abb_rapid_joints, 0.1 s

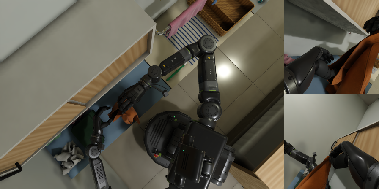R joints 94 67 -78 127 12 12 83, 426 -53 307, 27 84 -47, 15 45 88, 0, tips 16 49 120, 18 59 126, 4 54 125, -13 50 122, -28 52 109. L joints 70 42 -65 98 130 -31 -2, 505 -9 150, -34 -84 -42, -81 49 -32, 32, tips 15 -24 124, 21 -71 125, 4 -70 125, -12 -68 122, -28 -70 109. Torso joints 185. Base. Camera 339 -58 1179, 5 -11 -99, -90 -43 0
T_ROB_R: MoveAbsJ [94.1,66.8,-77.8,126.7,11.9,12.1,82.8], vmax, fine, tool0;
T_ROB_R: g_MoveTo 0.0;
T_ROB_R: Set_thumb [15.8,49.1,120.1];
T_ROB_R: Set_index [18.4,58.8,126.2];
T_ROB_R: Set_middle [3.6,53.9,124.6];
T_ROB_R: Set_ring [-12.9,49.7,121.6];
T_ROB_R: Set_little [-27.5,52.4,109.2];
T_ROB_L: MoveAbsJ [69.7,41.7,-64.9,97.8,129.9,-31.1,-2.1], vmax, fine, tool0;
T_ROB_L: g_MoveTo 31.5;
T_ROB_L: Set_thumb [15.4,-23.7,124.0];
T_ROB_L: Set_index [21.1,-70.7,125.0];
T_ROB_L: Set_middle [4.0,-69.7,125.0];
T_ROB_L: Set_ring [-12.4,-68.4,121.6];
T_ROB_L: Set_little [-27.9,-70.4,109.4];
Set_torso [185.2];
Set_base [0.0,0.0,0.0];

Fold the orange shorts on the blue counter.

T_ROB_R: Set_thumb [18.8,66.2,111.0];
T_ROB_R: Set_index [19.6,39.4,118.4];
T_ROB_R: Set_middle [4.8,47.9,121.7];
T_ROB_R: Set_little [-27.3,53.1,109.2];
T_ROB_L: MoveAbsJ [69.6,42.0,-64.9,98.2,129.8,-31.0,-2.0], vmax, fine, tool0;
T_ROB_L: g_MoveTo 24.7;
T_ROB_L: Set_thumb [15.4,-26.7,124.0];
T_ROB_L: Set_index [21.1,-66.6,125.0];
T_ROB_L: Set_middle [4.0,-64.7,125.0];
T_ROB_L: Set_ring [-12.4,-64.4,121.6];
T_ROB_L: Set_little [-27.9,-66.4,109.4];
Set_base [-0.1,0.0,0.0];
